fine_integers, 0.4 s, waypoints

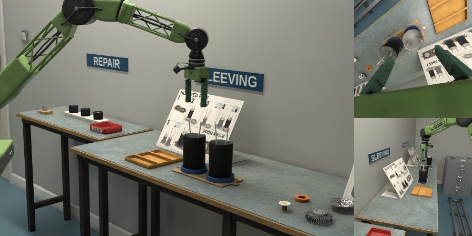R 966 -222 288, 0 0 -100, -36 93 0, 104. Base. Camera 624 -2126 627, 14 97 -21, 99 -14 1
96552,-22247,28840,5787,-30855,-59,10400,0,0,0

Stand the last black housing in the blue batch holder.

done
